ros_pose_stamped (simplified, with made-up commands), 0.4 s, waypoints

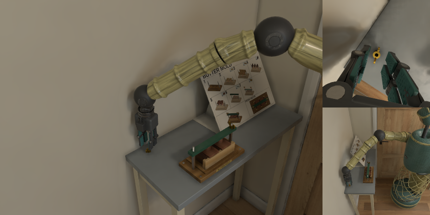R 930 93 57, 6 -3 -100, -99 -9 -6, 34. Camera 301 778 805, 53 -66 -53, -80 -59 -6
pose: {position: {x: 0.9299, y: 0.0926, z: 0.0571}, orientation: {x: -0.737, y: 0.675, z: -0.034, w: 0.011}}
gripper: {position: 0.0342}

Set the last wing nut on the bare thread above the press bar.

pose: {position: {x: 0.9317, y: 0.0906, z: 0.0210}, orientation: {x: -0.737, y: 0.675, z: -0.031, w: 0.015}}
